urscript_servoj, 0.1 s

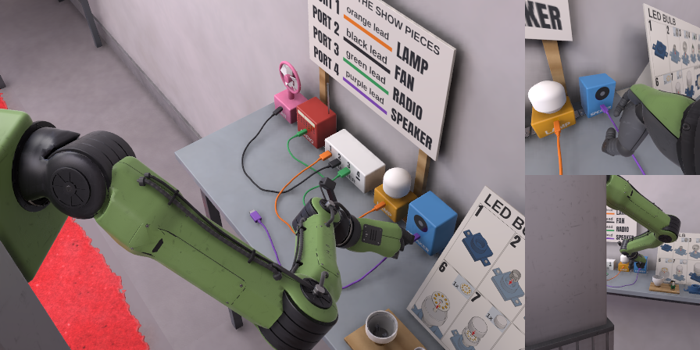R joints -28 58 102 -64 134, 365 -554 56, 45 -9 -89, -4 -100 8, 14, tips 17 26 106, 17 68 108, 7 44 74, -10 40 66. Torso joints 824. Base. Camera -427 -587 1127, 64 22 -74, 24 -97 -8
servoj([-0.4966, 1.0132, 1.7807, -1.1218, 2.3406])
rq_move(217)
set_thumb([0.017, 0.026, 0.106])
set_index([0.017, 0.068, 0.108])
set_middle([0.007, 0.044, 0.074])
set_ring([-0.010, 0.040, 0.066])
set_torso([0.824])
set_base([0.000, 0.000, 0.0000])

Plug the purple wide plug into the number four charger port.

servoj([-0.6299, 1.1244, 1.7875, -0.9043, 2.3635])
rq_move(216)
set_middle([0.007, 0.044, 0.075])
set_base([0.000, 0.000, 0.0001])
